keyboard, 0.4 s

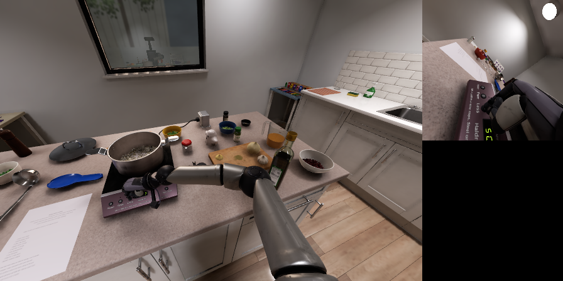R -318 501 320, -43 90 1, -90 -43 1, 0, tips 18 37 68, 14 40 104, 5 37 62, -8 34 56. Base. Head -19 35. Camera 1469, 0 58 81, 100 0 0

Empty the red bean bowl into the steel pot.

> d5 r25 s12
